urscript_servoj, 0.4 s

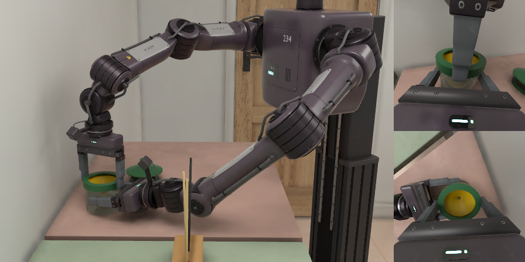R joints 95 -10 -125 32 -73 32 -86, 631 -30 933, 0 0 -100, 67 -75 0, 99. L joints 66 29 -117 77 34 -3 -102, 625 -27 892, 66 -73 -17, -74 -67 0, 89. Torso joints 755. Base. Camera 847 1138 1406, -36 -89 -28, -93 38 0
servoj([1.6497, -0.1725, -2.1738, 0.5627, -1.2751, 0.5572, -1.5030]) # right
rq_move(26) # right
servoj([1.1453, 0.4997, -2.0474, 1.3386, 0.5853, -0.0526, -1.7823]) # left
rq_move(49) # left
set_torso([0.755])
set_base([0.000, 0.000, 0.0000])

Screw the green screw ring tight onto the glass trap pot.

servoj([1.6314, -0.1728, -2.1355, 0.5343, -1.3024, 0.5183, -0.6566]) # right
rq_move(48) # right
servoj([1.1454, 0.4990, -2.0482, 1.3386, 0.5850, -0.0556, -1.7849]) # left
rq_move(63) # left
